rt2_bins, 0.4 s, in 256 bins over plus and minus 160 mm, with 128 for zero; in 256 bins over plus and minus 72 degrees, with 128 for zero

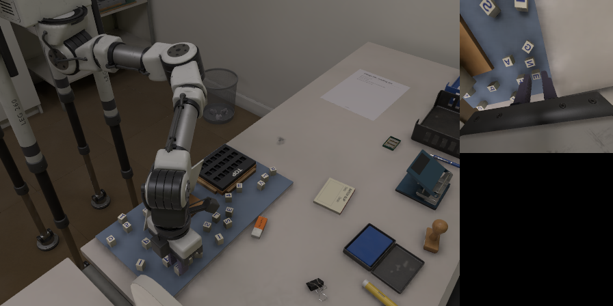R 807 -229 798, 0 0 -100, 99 -14 0, 22. Camera 1153 -535 1494, -44 62 -65, 81 58 1

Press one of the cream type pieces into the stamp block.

0 128 128 120 128 128 128 205
